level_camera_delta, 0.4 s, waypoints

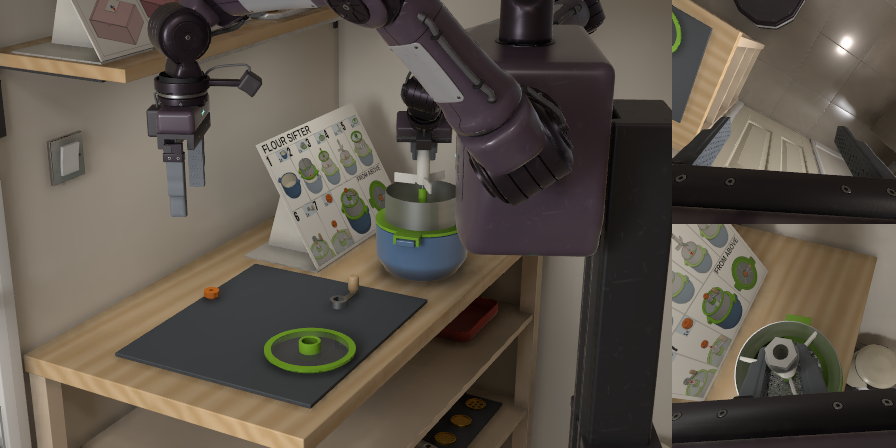R 180 669 2217, 5 77 64, 100 0 -8, 26. L -195 462 1364, 0 100 0, -7 0 -100, 110. Base. Camera 927, 0 35 94, 100 0 0

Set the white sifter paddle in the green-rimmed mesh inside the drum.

R500545499500500500474 L500500499500500500500 B500500500
